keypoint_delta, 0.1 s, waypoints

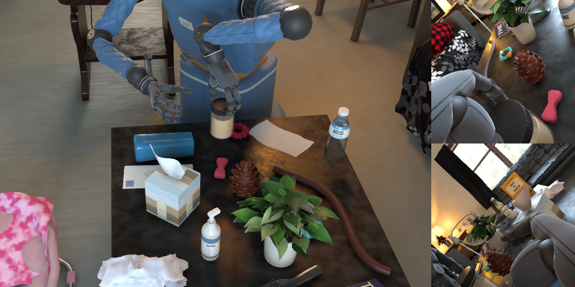R -71 1055 1475, 97 5 -25, -25 0 -97, 96, tips 17 -13 122, 29 102 125, 6 107 125, -18 107 121. L 56 1041 1445, 0 100 0, -69 0 73, 63, tips 15 -9 123, 27 -88 125, 6 -88 124, -14 -43 56. Camera 1692, 2 64 77, 100 -3 0

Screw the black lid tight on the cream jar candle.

R501498499498501496501502505t500500500i500504498m500500500r500500500 L531514492502501481498501522t507456489i499524498m500523495r500500500
